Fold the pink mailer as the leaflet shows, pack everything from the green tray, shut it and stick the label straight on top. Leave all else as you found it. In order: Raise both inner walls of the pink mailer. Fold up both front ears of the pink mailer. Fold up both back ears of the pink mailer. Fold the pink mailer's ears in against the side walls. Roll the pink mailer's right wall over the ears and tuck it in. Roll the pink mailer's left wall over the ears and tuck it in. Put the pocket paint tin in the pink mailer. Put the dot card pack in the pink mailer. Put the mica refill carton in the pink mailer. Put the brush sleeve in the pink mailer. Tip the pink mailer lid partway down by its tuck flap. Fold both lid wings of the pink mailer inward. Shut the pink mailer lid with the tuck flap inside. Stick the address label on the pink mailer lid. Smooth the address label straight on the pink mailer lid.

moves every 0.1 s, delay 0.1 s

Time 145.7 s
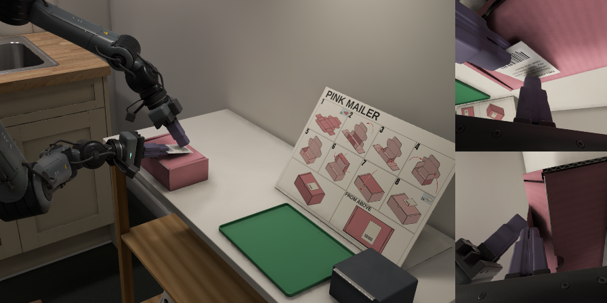C528 R459664560581521556483598488000e403631450 L472665567552585490518500598000e369569567

R500500501500500500512 L500506501
R500498500 L500504500
R500497500
hold
R499499499
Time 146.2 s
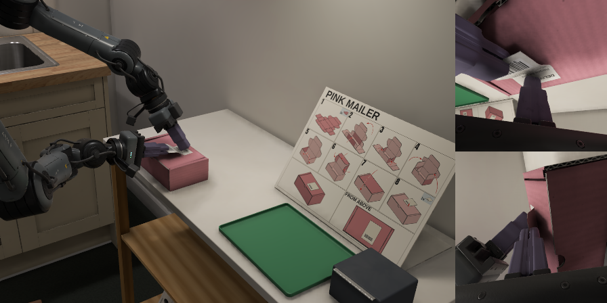C528 R459663561580521556483598488007e404631450 L472666567552585490518500598000e369571566

hold
R498500498
R490500493
R481499487500500500518
R471494482 L498497499
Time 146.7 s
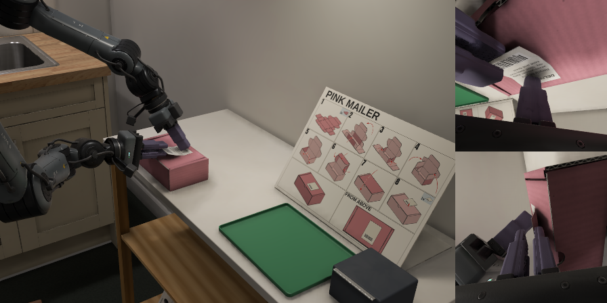C528 R456663559580521556483598488012e402632447 L472666567552585490518500598000e369571566

R467489479500500500533 L497491497
R472487483 L495491496
R482486488500500500540 L492496495
R485486491500500500528 L491500494e495494507
R486488491 L491500495
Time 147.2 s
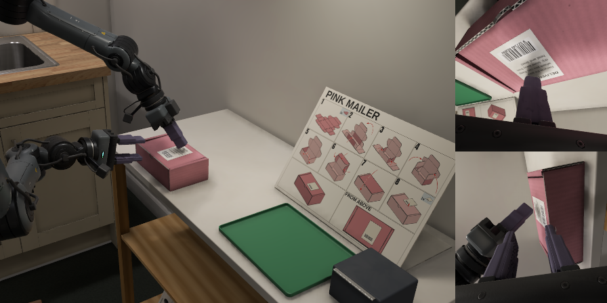C528 R443657550580521556482598488046e398635439 L469664566552585491518500598000e366568570

R491493494 L494503496
L497508498
L499509499
L499506500
L499498500
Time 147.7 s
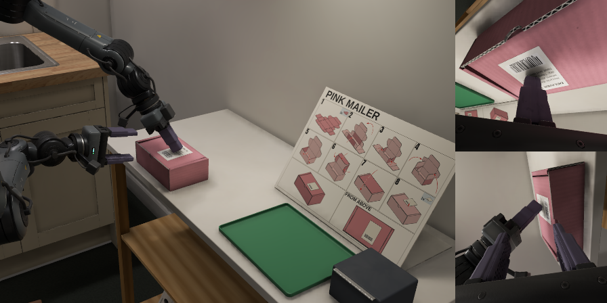C528 R439654547580521556482598488060e396636436 L467666564552585490518500598000e365569571

L497491499
L494491496
L490495494
L489500492
L490504493
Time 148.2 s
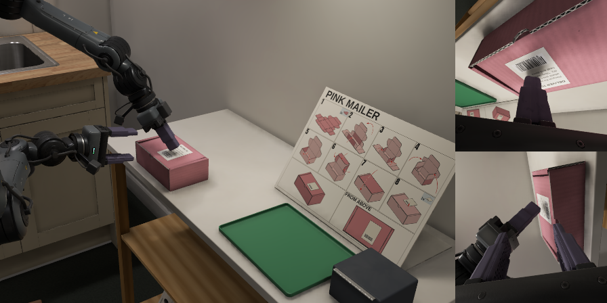C528 R439654547580521556482598488060e396636436 L464664562552585491518500598000e362566573

L493509495
L497513498
L500509500
L500504500
hold
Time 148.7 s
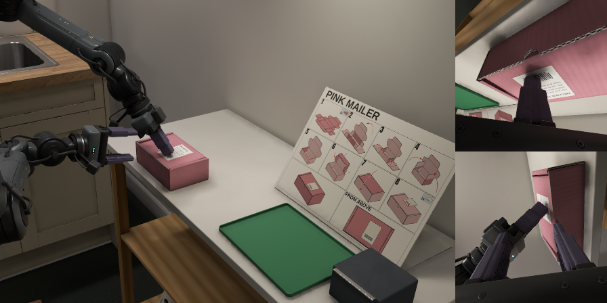C528 R439654547580521556482598488060e396636436 L461667560552585490518500598000e361568574

hold
L496489501500500500510e498489505
L491474502500500500524
L486468504500500500500
L480474505500500501540
L477476505500500500540
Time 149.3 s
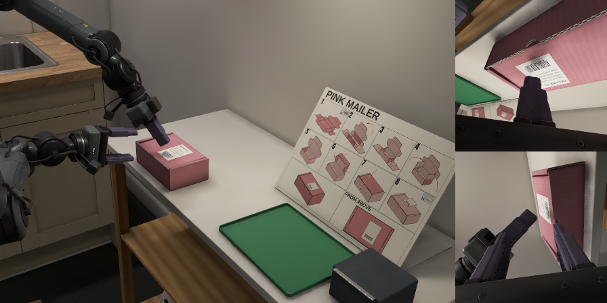C528 R439654547580521556482598488060e396636436 L457658561552585491518500598000e357561579

L477476505500500500540
L477477505500500500532e477480514
L479478504
L487487503
L496496501
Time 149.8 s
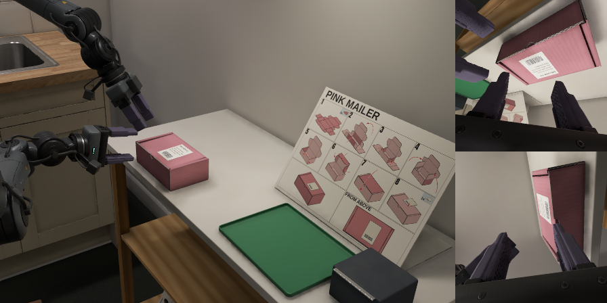C528 R439654547580521556482598488060e396636436 L444644563553585491518500598060e342551587

hold
hold
hold
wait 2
L499501501
hold
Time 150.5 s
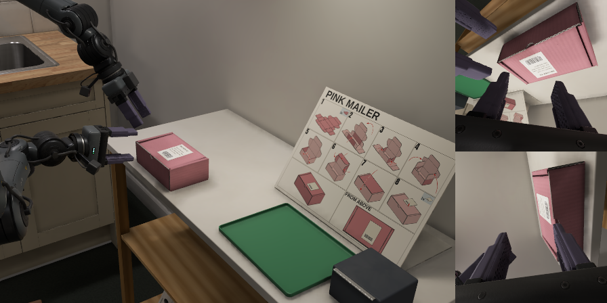C528 R439654547580521556482598488060e396636436 L444644563552585491518500598060e342551587

hold
hold
hold
hold
hold
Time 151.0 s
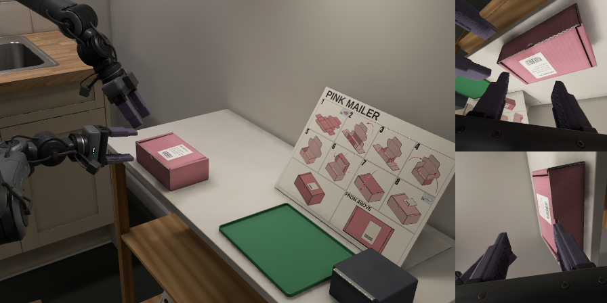C528 R439654547580521556482598488060e396636436 L443644563552585491518500598060e342551587

hold
hold
hold
hold
hold
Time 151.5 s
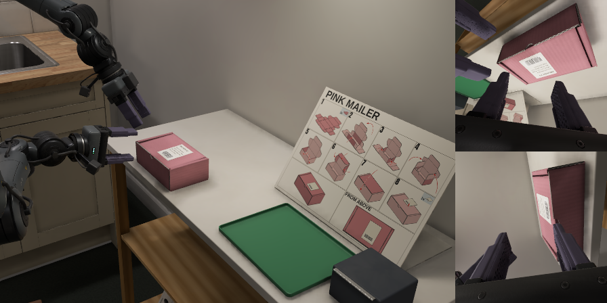C528 R439654547580521556482598488060e396636436 L443644563552585491518500598060e342551587

done
